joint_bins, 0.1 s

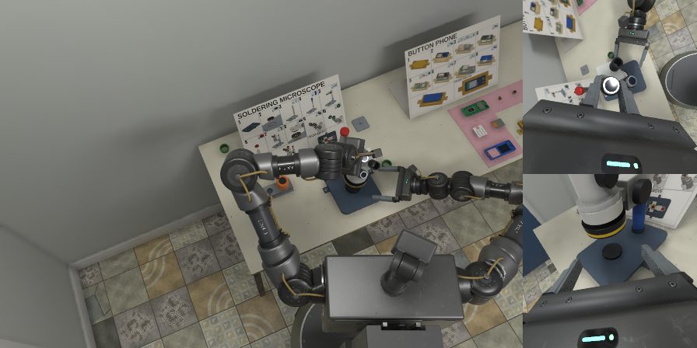R joints 85 47 -111 121 -3 -3 -106, 490 -56 94, 24 89 -38, 97 -25 2, 106. L joints 134 27 -89 120 -61 16 92, 458 40 361, 37 -45 -81, -86 15 -48, 30. Torso joints 595. Base. Camera -236 277 1704, 43 6 -90, 1 -100 -6

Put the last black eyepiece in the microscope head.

128 128 128 128 128 128 128 247 127 115 125 132 127 113 134 43 128 128 128 128
